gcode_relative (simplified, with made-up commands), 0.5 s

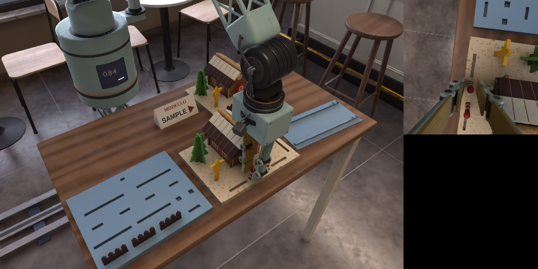R 919 94 54, 1 1 -100, -100 0 -1, 29. Base. Camera 1289 -323 723, -59 40 -70, 57 82 -1

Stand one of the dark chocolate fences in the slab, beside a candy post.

G91 G1 X0.1 Y0.3 Z23.0
